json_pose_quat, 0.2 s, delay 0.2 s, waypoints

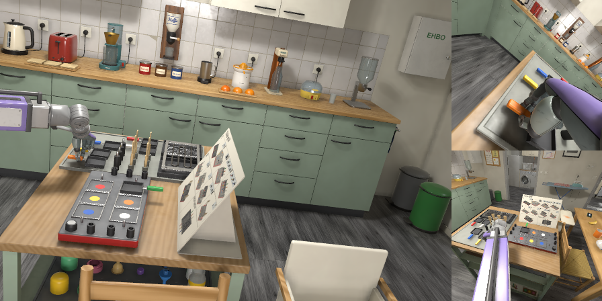R 569 212 894, 0 0 -100, 26 97 0, 11, tips 14 35 121, 23 59 122, 5 61 121, -8 29 70, -16 30 60. Base. Camera 496 -1395 1580, 36 87 -34, 93 -33 17
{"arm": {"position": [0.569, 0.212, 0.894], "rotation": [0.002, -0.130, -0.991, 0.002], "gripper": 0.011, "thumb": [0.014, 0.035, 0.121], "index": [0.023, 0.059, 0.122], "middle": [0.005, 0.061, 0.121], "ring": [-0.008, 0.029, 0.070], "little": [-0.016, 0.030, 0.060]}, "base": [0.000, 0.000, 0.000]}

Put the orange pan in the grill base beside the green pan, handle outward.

{"arm": {"position": [0.569, 0.212, 0.911], "rotation": [0.001, -0.133, -0.991, 0.001], "gripper": 0.000, "thumb": [0.018, 0.059, 0.110], "index": [0.021, 0.044, 0.117], "middle": [0.005, 0.051, 0.117], "ring": [-0.008, 0.028, 0.064], "little": [-0.016, 0.030, 0.058]}}
